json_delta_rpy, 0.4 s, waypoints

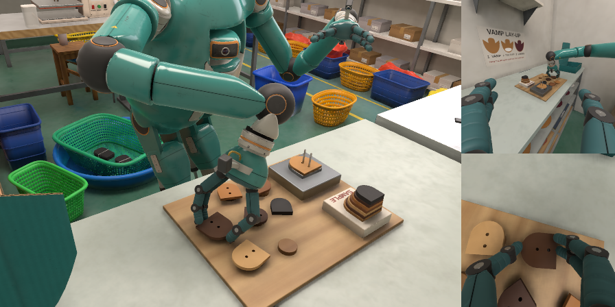R 489 -487 29, -8 -51 -85, -100 0 10, 49, tips 0 -33 145, 12 32 146, -12 35 146. L 435 124 233, 33 -94 -7, -94 -33 -4, 126, tips 0 75 145, 12 -74 147, -12 -74 147. Base. Camera 781 -884 482, -48 70 -52, 81 59 5

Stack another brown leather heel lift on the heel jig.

{"right": {"position": {"x": 0.0, "y": 0.0, "z": 4.0}, "rotation": {"roll": 0.0, "pitch": 0.0, "yaw": 0.3}, "grip": 0.27, "thumb": {"thumb_x": 0.0, "thumb_y": 2.8, "thumb_z": 0.1}, "index": {"index_x": 0.0, "index_y": -1.0, "index_z": 0.0}, "middle": {"middle_x": 0.0, "middle_y": -3.9, "middle_z": 0.0}}, "base": {"forward": -0.7, "left": -0.5, "turn_left": 0.0}}
